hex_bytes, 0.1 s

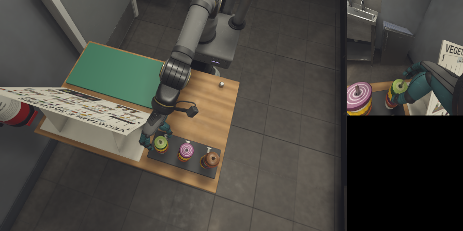R -35 540 112, 21 92 -33, -84 0 -54, 54, tips 12 6 105, 18 73 105, 3 72 105. Base. Camera 690, 1 94 34, 100 -1 0

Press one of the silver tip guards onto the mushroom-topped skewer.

8537C57168097C58045FB8028258008017D78007FF7D7800800800800
